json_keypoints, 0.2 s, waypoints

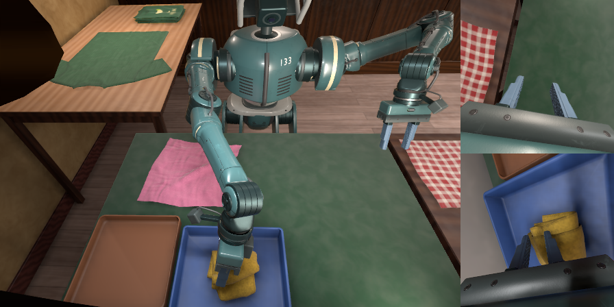R 706 -112 863, 34 -21 -92, -94 0 -35, 26. L 368 355 941, 35 1 -94, 3 -100 0, 50. Base. Camera 891 -64 1448, -69 -6 -73, -5 100 -3
{"right": {"points": [665.1, -86.6, 973.0, 727.8, -111.9, 871.2, 684.7, -111.8, 855.0]}, "left": {"points": [326.8, 353.1, 1053.7, 369.4, 320.1, 940.9, 367.2, 389.6, 941.2]}, "base": [0.0, 0.0, 0.000]}

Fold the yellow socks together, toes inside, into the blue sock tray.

{"right": {"points": [674.6, -84.0, 990.8, 739.9, -109.4, 889.9, 690.7, -109.3, 871.7]}, "left": {"points": [326.2, 353.4, 1053.4, 369.0, 320.4, 940.8, 367.3, 389.9, 941.2]}, "base": [0.1, 0.1, 0.000]}
